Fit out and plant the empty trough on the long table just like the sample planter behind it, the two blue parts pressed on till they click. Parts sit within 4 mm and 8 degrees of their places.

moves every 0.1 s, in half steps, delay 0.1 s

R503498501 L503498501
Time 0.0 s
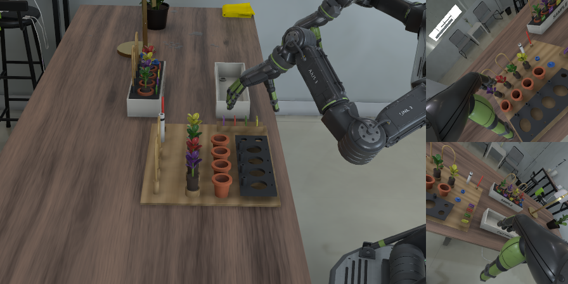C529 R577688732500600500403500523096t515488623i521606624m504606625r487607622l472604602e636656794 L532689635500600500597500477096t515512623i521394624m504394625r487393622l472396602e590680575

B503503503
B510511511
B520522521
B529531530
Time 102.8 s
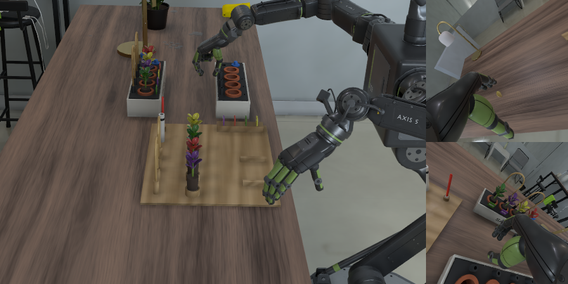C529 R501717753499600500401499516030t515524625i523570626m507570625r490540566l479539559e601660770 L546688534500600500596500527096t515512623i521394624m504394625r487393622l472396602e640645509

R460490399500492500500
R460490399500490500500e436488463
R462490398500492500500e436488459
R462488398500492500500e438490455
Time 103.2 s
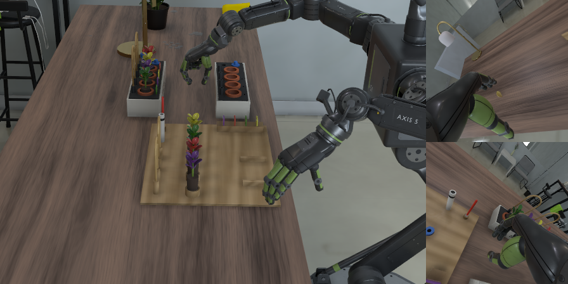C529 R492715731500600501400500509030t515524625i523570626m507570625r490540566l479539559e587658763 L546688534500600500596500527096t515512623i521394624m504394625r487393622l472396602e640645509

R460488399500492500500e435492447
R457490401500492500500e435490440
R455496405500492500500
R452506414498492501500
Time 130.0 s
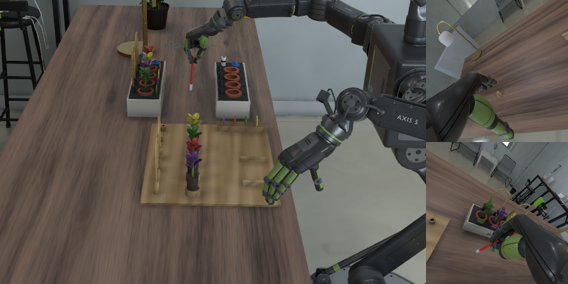C529 R492705757488599498404489526000t515543624i524555626m507551625r490541561l479540555e594660768 L546688534500600500596500527096t515512623i521394624m504394625r487393622l472396602e640645509

R550482592498516504500e561500522
R550484592499514506500e558502518
R549484590497514507500
R549482590497514507500
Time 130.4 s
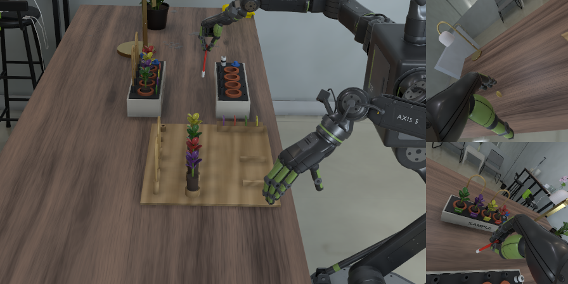C529 R503702777484599498408485537000t515543624i524555626m507551625r490541561l479540555e608660772 L546688534500600500596500527096t515512623i521394624m504394625r487393622l472396602e640644509

R550484592499516506500
R548484593499516506500
R548484593499512506500
R549484590499512506500
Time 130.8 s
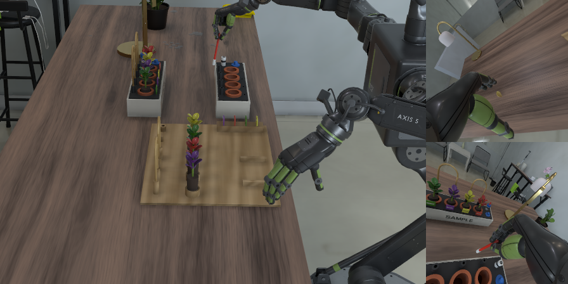C529 R515698800478598499414482548000t515543624i524555626m507551625r490541561l479540555e621661774 L547688534500600500596500527096t515512623i521394624m504394625r487393622l472396602e640644509

R546488582499512506500
R539494572499512506500
R526502550499510503500
R515508529499508503500
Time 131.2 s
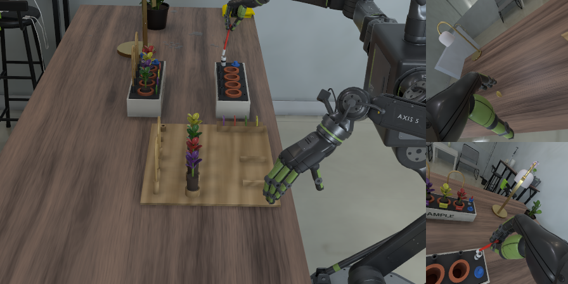C529 R523697814475597499419479554000t515543624i524555626m507551625r490541561l479540555e626661775 L547688534500600500596500527096t515512623i521394624m504394625r487393622l472396602e640644509

R505506511
hold
hold
hold
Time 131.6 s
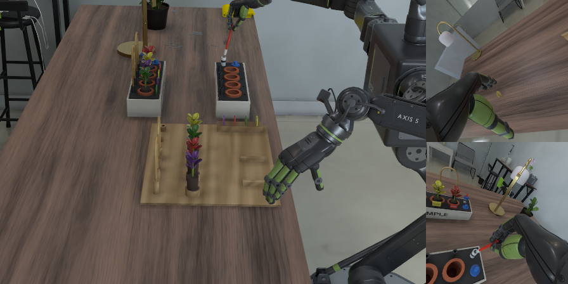C529 R524698817474597500420479556000t515543624i524555626m507551625r490541561l479540555e627661775 L547688534500600500596500527096t515512623i521394624m504394625r487393622l472396602e640644509

hold
hold
hold
hold
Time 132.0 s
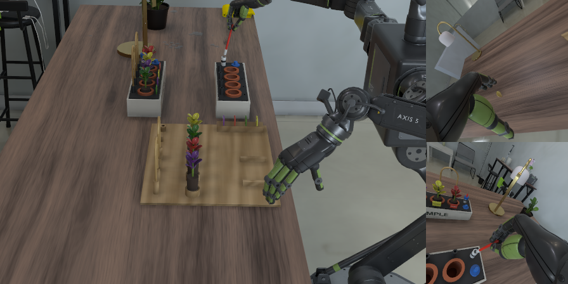C529 R524698817474597500420479556000t515543624i524555626m507551625r490541561l479540555e627661775 L547688534500600500596500527096t515512623i521394624m504394625r487393622l472396602e640644509

hold
R497498495
hold
hold
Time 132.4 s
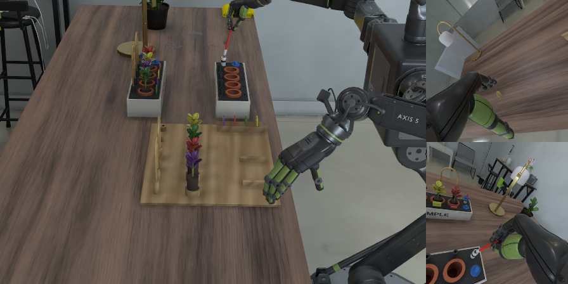C529 R524698816474597500420478556000t515543624i524555626m507551625r490541561l479540555e627661775 L547688534500600500596500527096t515512623i521394624m504394625r487393622l472396602e640644509

hold
R501500497501500502500
R503504498502500506500
R505508497502500511500
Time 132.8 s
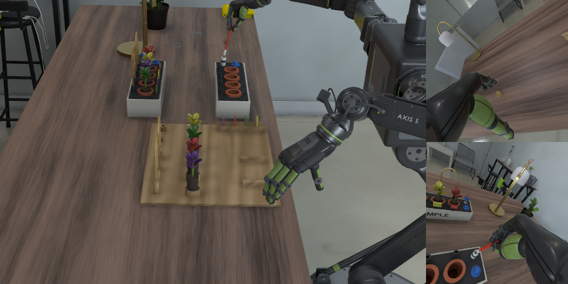C529 R524698816473596500420477556000t515543624i524555626m507551625r490541561l479540555e627661775 L547688534500600500596500527096t515512623i521394624m504394625r487393622l472396602e640644509

R505508497503502508500
R503508498
R501504497500500500500
R499500498499500496500
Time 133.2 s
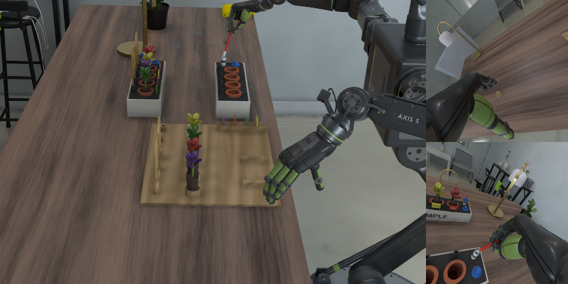C529 R525700816469595502422473556000t515543624i524555626m507551625r490541561l479540555e630661775 L547688534500600500596500527096t515512623i521394624m504394625r487393622l472396602e640644509

R494498499500500490500
R489496498501500487500
R486496497501500487500
R484496498501500487500
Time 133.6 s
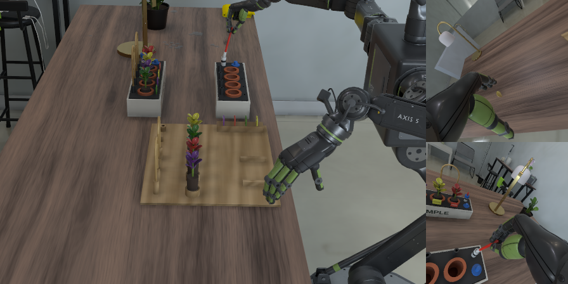C529 R524700816476597502420479557000t515543624i524555626m507551625r490541561l479540555e627661775 L547688534500600500596500527096t515512623i521394624m504394625r487393622l472396602e640644509

R484498498501500487500
R486500497499500488500
R487500499500500490500
R487500499500500490500
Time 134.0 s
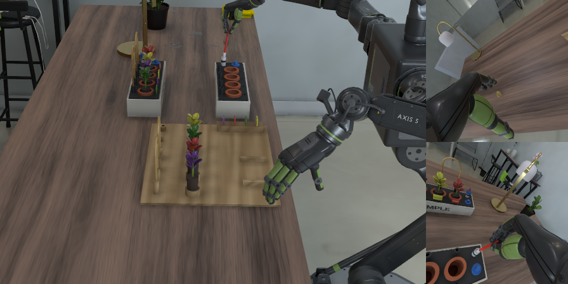C529 R521700816484599502419486557000t515543624i524555626m507551625r490541561l479540555e620661774 L547688534500600500596500527096t515512623i521394624m504394625r487393622l472396602e640644509

R488500496500500490500
R489502498500500490500
R490504500502500492500
R492504498501500494500
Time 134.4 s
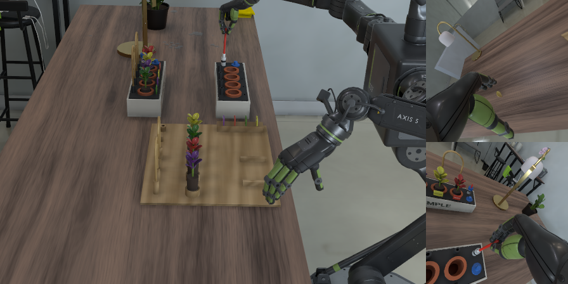C529 R518701816492600502418493556000t515543624i524555626m507551625r490541561l479540555e613660773 L546688534500600500596500527096t515512623i521394624m504394625r487393622l472396602e640644509

R496502498501500497500
R498500497
hold
hold
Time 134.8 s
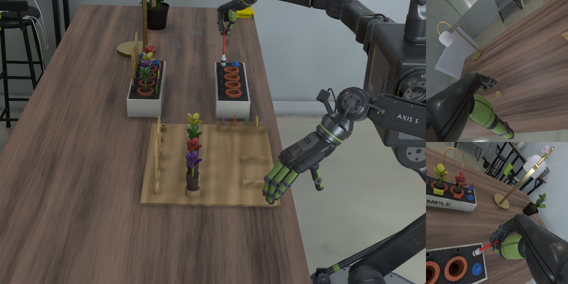C529 R517702816494600502418494556000t515543624i524555626m507551625r490541561l479540555e611660773 L546688534500600500596500527096t515512623i521394624m504394625r487393622l472396602e640644509

hold
hold
R501498502
hold
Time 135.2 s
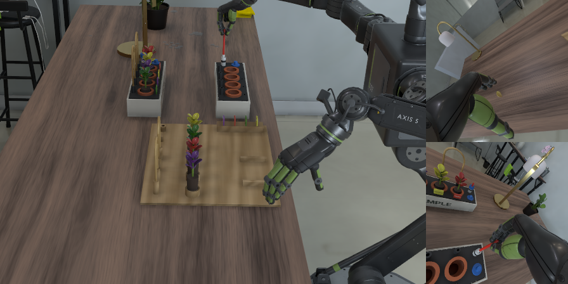C529 R517702816494600502418494556000t515543624i524555626m507551625r490541561l479540555e611660773 L546688534500600500596500527096t515512623i521394624m504394625r487393622l472396602e640644509

hold
hold
R502510499
R502524499499500498500
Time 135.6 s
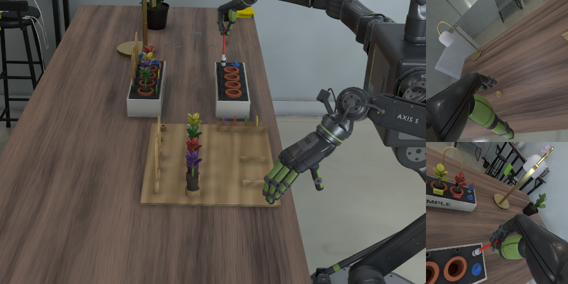C529 R518703816494600502418494556000t515543624i524555626m507551625r490541561l479540555e611661773 L547688534500600500596500527096t515512623i521394624m504394625r487393622l472396602e640644509

R500540500
R500550500
R501558502
R501560502
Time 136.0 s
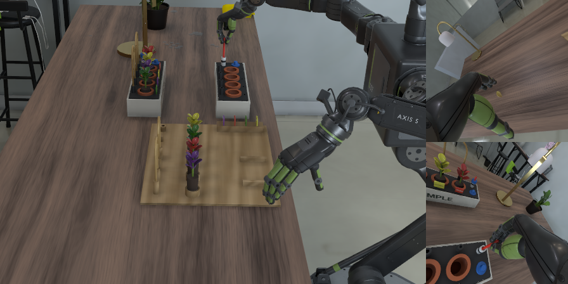C529 R518712816495600501418495556000t515543624i524555626m507551625r490541561l479540555e611662773 L546688534500600500596500527096t515512623i521394624m504394625r487393622l472396602e640644509

R500548500
R501534497
R501516497
hold
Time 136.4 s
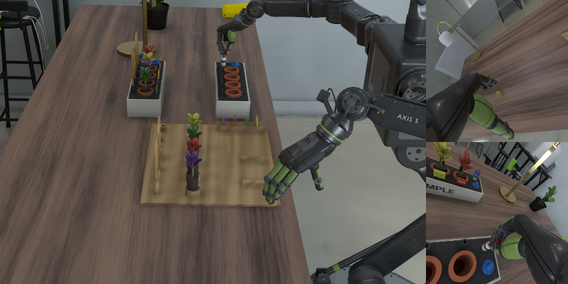C529 R518722816494600501418495556000t515543624i524555626m507551625r490541561l479540555e610664773 L546688534500600500596500527096t515512623i521394624m504394625r487393622l472396602e640644509

hold
hold
Rt500499500i500502500m500504500r500500501
Rt500488500i500511500m500513500r500500502l500500502
